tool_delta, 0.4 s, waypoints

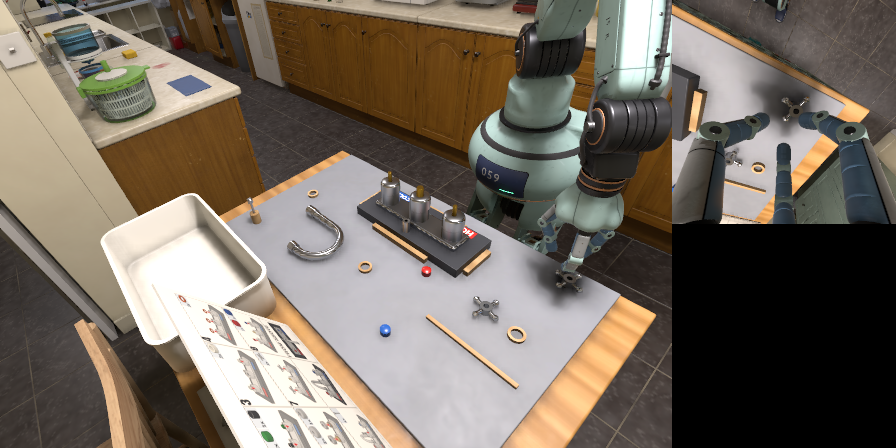R 360 523 456, 0 100 0, 58 0 -81, 38, tips 0 -27 147, 24 14 147, -24 13 147. Base. Camera 1472, -8 66 75, 99 12 0

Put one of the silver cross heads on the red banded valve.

R508523538499500494501t500499499i500500500m500501500 B500500500
